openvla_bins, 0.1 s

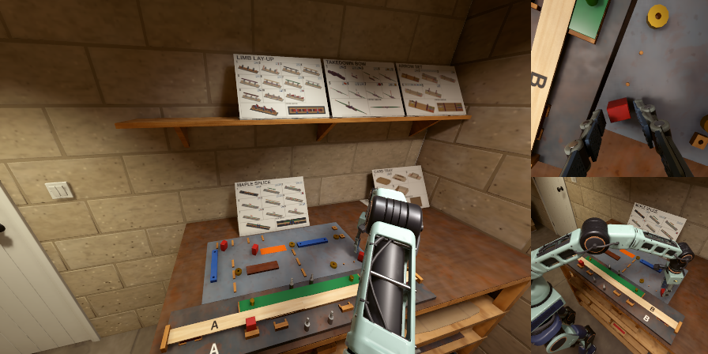R 446 338 805, -1 92 39, -77 -25 59, 46. Base. Camera 691, 0 -92 -39

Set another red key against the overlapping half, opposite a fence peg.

128 129 128 128 128 128 85 128 128 128
